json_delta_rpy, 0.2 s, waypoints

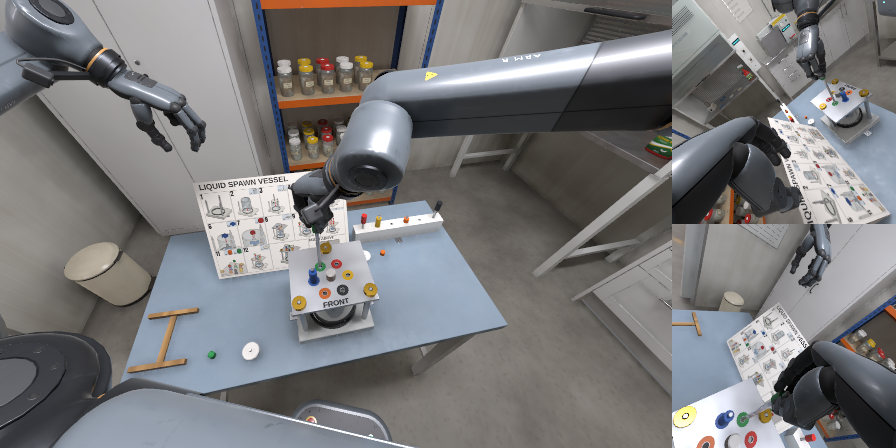R 417 107 338, 1 0 -100, 62 78 1, 7, tips 17 35 123, 24 58 124, 6 60 124, -14 43 56. L 523 421 412, 0 0 -100, -34 94 0, 40, tips 16 -18 123, 26 -75 125, 6 -75 125, -13 -40 67. Base. Head 10 48. Camera 128 14 670, 66 12 -74, 18 -98 0

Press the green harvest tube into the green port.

{"right": {"position": {"x": -0.5, "y": -0.9, "z": -7.1}, "rotation": {"roll": 0.1, "pitch": -0.5, "yaw": -0.1}, "grip": 0.00, "thumb": {"thumb_x": 4.2, "thumb_y": 32.2, "thumb_z": -15.4}, "index": {"index_x": -1.0, "index_y": -16.8, "index_z": -7.5}, "middle": {"middle_x": 0.0, "middle_y": -16.6, "middle_z": -8.5}, "ring": {"ring_x": 0.2, "ring_y": -0.6, "ring_z": 0.5}}, "left": {"position": {"x": 0.1, "y": -0.1, "z": 0.2}, "thumb": {"thumb_x": 0.1, "thumb_y": 0.8, "thumb_z": -0.2}, "index": {"index_x": -0.1, "index_y": -0.1, "index_z": 0.0}, "middle": {"middle_x": 0.0, "middle_y": 0.1, "middle_z": 0.0}, "ring": {"ring_x": -0.2, "ring_y": 0.0, "ring_z": 0.1}}, "base": {"forward": -0.1, "left": 0.0, "turn_left": 0.0}}
